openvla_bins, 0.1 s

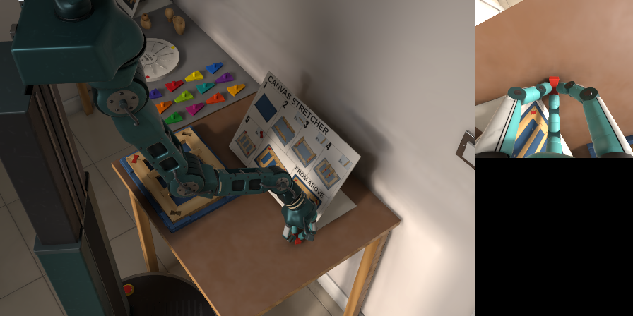R 172 222 1690, 0 65 76, -96 -21 18, 10, tips 0 -14 153, 11 7 153, -11 6 152. Base. Camera 1457, 0 -64 -76

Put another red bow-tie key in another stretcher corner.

128 124 124 128 127 127 0 128 128 128 128 128 128 128 128 128 128 128 128
